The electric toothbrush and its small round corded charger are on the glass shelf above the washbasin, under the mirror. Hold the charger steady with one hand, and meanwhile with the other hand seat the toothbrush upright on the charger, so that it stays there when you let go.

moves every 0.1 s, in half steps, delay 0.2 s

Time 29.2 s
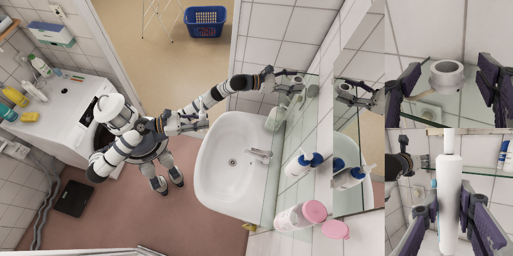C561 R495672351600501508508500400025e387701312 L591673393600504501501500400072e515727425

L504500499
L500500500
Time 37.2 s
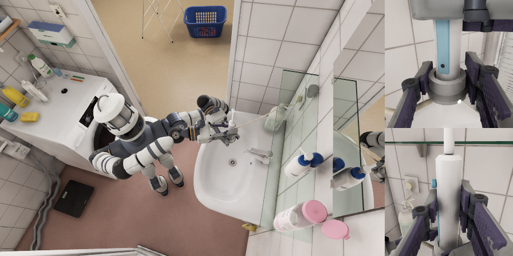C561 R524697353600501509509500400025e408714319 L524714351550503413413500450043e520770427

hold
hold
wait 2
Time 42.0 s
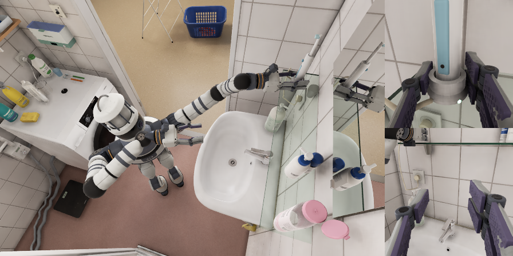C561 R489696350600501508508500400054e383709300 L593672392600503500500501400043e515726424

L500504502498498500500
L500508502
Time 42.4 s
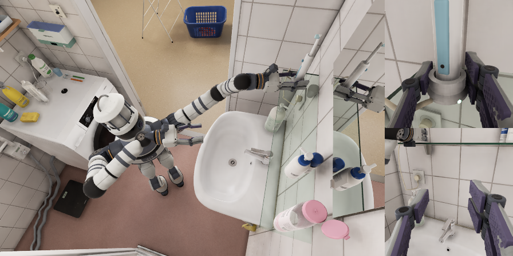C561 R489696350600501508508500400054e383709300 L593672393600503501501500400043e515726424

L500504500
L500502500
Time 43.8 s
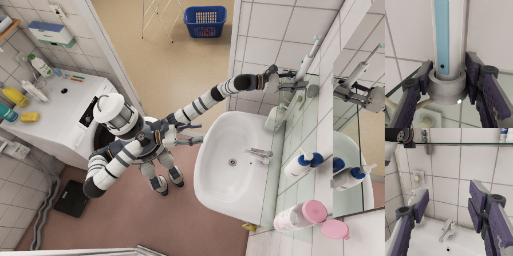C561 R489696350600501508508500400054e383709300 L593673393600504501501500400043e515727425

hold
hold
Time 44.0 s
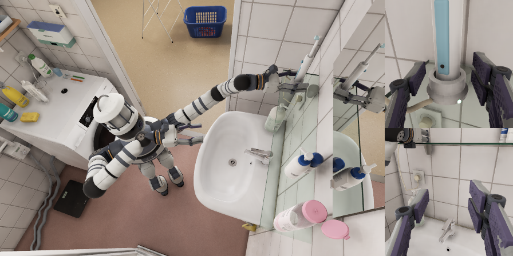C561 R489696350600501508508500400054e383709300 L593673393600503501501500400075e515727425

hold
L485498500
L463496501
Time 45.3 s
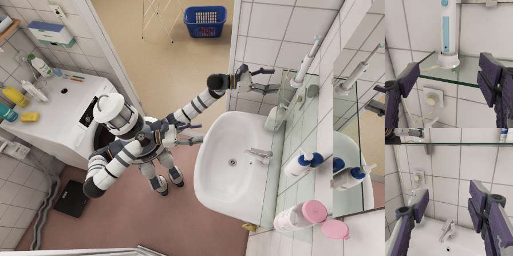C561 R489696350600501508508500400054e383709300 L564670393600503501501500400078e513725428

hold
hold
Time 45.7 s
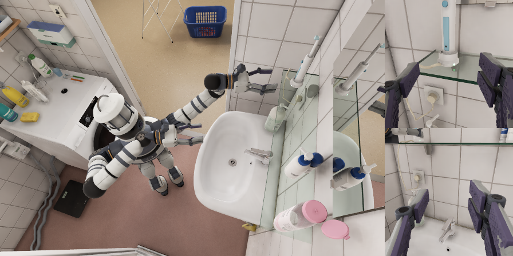C561 R489696350600501508508500400054e383709300 L563669393600503501501500400078e513725428

hold
hold
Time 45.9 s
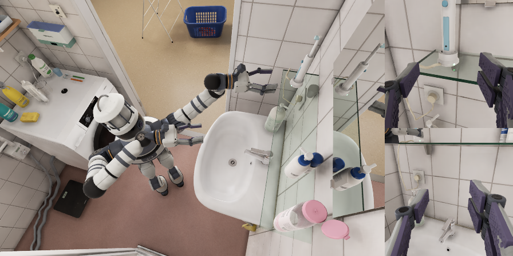C561 R489696350600501508508500400054e383709300 L563669393600503501501500400078e513725428

hold
hold
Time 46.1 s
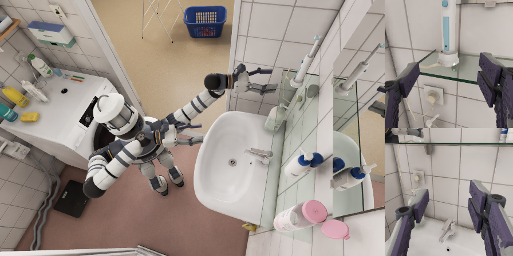C561 R489696350600501508508500400054e383709300 L563669393600503501501500400078e513724428

hold
hold
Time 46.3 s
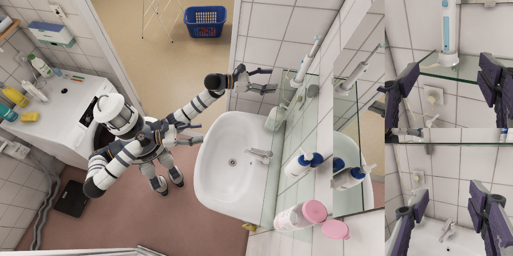C561 R489696350600501508508500400054e383709300 L563669393600503501501500400078e513724428

done
